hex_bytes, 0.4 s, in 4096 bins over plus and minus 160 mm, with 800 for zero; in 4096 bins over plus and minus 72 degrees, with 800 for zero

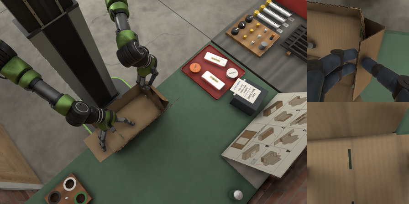R -196 976 240, 29 88 -38, -75 -4 -66, 126, tips 0 -85 140, 12 84 141, -12 82 141. L -57 868 443, -3 98 -22, 73 17 66, 6, tips 0 13 144, 12 -9 146, -12 -11 146. Base. Camera 989, -4 92 38, 100 4 0

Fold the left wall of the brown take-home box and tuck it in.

8008008008008008000008007F17F38008008008008197F4800800800800800800A728008C880880075380D80075A801800800800
